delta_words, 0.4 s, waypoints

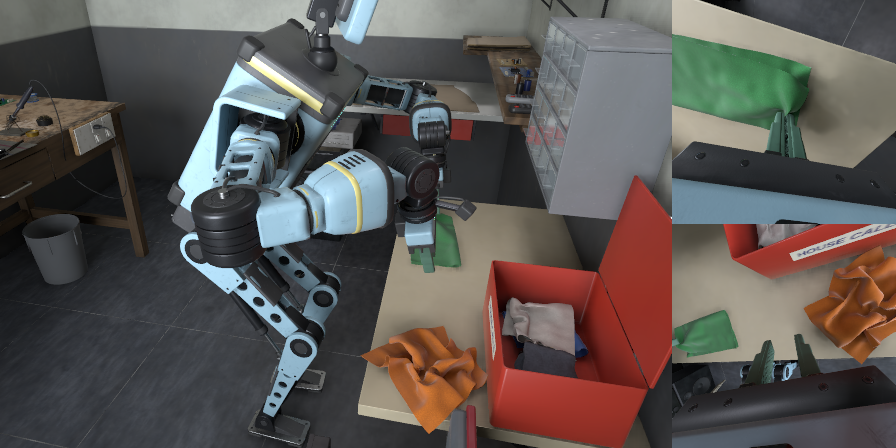R 180 520 793, 26 94 19, -16 24 -96, 30. L 280 632 1219, 12 97 -21, 18 18 97, 2. Base. Camera 672, 0 49 87, 100 0 0

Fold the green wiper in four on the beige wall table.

R right 0 L right 2 down 13 away 9 tipnear 1 close 2 B500500500
